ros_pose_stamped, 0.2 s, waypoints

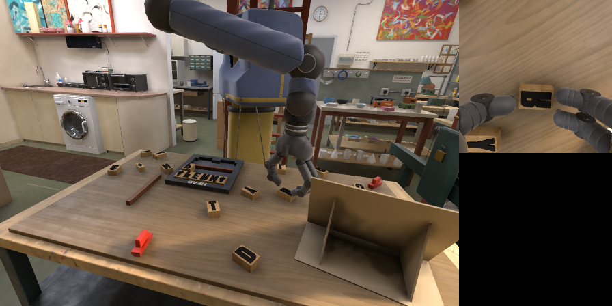R 785 -198 925, 0 0 -100, 87 49 0, 47, tips 0 -36 159, 15 34 160, -15 34 160. Base. Camera 1318 -523 1266, -90 23 -36, 24 97 3
pose: {position: {x: 0.7854, y: -0.1983, z: 0.9248}, orientation: {x: -0.506, y: -0.863, z: 0.002, w: 0.001}}
gripper: {position: 0.0471}
thumb: {thumb_x: 0.0000, thumb_y: -0.0359, thumb_z: 0.1588}
index: {index_x: 0.0152, index_y: 0.0337, index_z: 0.1602}
middle: {middle_x: -0.0152, middle_y: 0.0337, middle_z: 0.1601}
base: {forward: 0.0000, left: 0.0000, turn_left: 0.000}

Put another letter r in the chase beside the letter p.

pose: {position: {x: 0.7857, y: -0.1981, z: 0.9182}, orientation: {x: -0.505, y: -0.863, z: 0.002, w: 0.001}}
gripper: {position: 0.0468}
thumb: {thumb_x: 0.0000, thumb_y: -0.0353, thumb_z: 0.1588}
index: {index_x: 0.0152, index_y: 0.0339, index_z: 0.1605}
middle: {middle_x: -0.0152, middle_y: 0.0338, middle_z: 0.1600}
